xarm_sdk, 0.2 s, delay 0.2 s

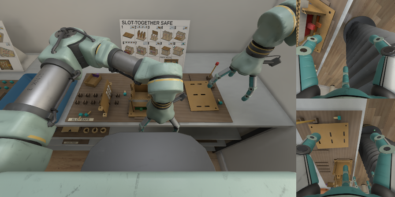R 422 -336 198, 0 0 -100, -86 50 0, 134, tips 0 -75 147, 65 37 147, -65 37 147. L 288 -41 127, 0 0 -100, -51 -86 0, 129, tips 0 72 147, 63 -36 147, -63 -36 147. Base. Head 0 54. Camera 98 -3 560, 58 0 -82, 0 -100 0
right.set_servo_cartesian([422.3, -335.6, 197.8, -179.9, 0.0, -120.3])
right.set_gripper_position(799)
right.move_thumb(0.0, -75.1, 146.6)
right.move_index(64.5, 37.5, 147.2)
right.move_middle(-64.6, 37.2, 147.0)
left.set_servo_cartesian([288.0, -41.5, 127.4, -180.0, -0.2, -30.7])
left.set_gripper_position(769)
left.move_thumb(0.0, 71.9, 146.6)
left.move_index(62.8, -36.1, 146.9)
left.move_middle(-62.8, -36.2, 147.1)
base.move(0.0, 0.0, 0.0)
head.move(0.0, 54.5)

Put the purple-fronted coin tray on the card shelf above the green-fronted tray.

right.set_servo_cartesian([422.5, -335.3, 197.8, -179.9, 0.0, -120.3])
right.set_gripper_position(802)
right.move_thumb(0.0, -75.7, 146.3)
right.move_index(64.8, 37.7, 147.1)
right.move_middle(-65.0, 37.3, 146.9)
left.set_servo_cartesian([342.7, 10.7, 176.4, -179.6, -0.6, -33.2])
left.set_gripper_position(594)
left.move_thumb(0.0, 59.4, 146.6)
left.move_index(49.4, -28.8, 146.9)
left.move_middle(-49.9, -28.9, 147.1)
base.move(0.0, -0.1, 0.0)
